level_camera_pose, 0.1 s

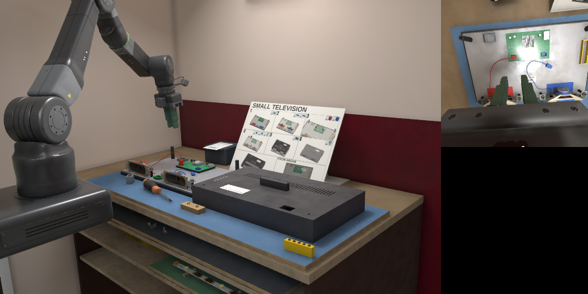R -194 276 1594, 10 99 9, 70 0 -71, 22. Base. Camera 482, -1 23 97, 100 4 0
R452569648510599509570500429022 B500500500

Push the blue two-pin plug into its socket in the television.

R452569648510599510570500429022 B500470500
